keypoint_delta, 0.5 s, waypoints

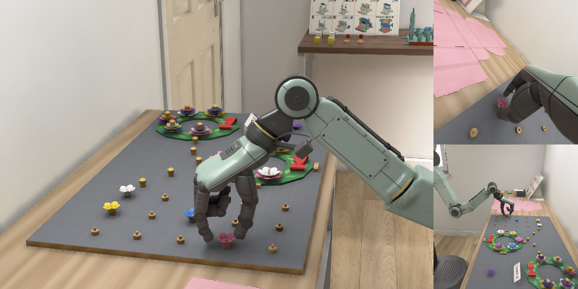R -3 505 924, -3 100 -1, -99 -3 -14, 20, tips 20 29 149, 20 82 151, 8 52 89, -14 48 80. Camera 550, -1 35 94, 100 3 0

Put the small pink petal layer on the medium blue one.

R500506500492499499508499501t500504499i501493499m500500499r500500499
